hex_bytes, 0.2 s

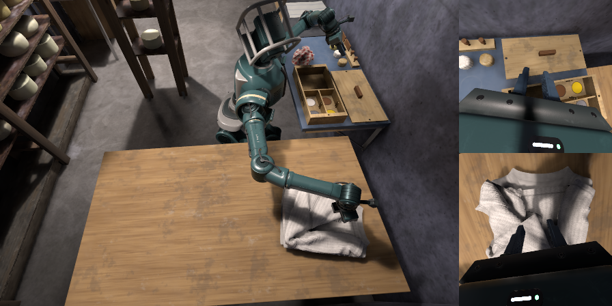R 426 930 284, 26 97 2, 11 0 -99, 45. L 565 764 1073, 63 76 -18, -28 0 -96, 26. Base. Camera 1060, -2 85 52, 100 3 0

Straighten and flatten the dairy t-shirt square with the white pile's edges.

8017F28A483E8017189A5800800800800800800C28800800800
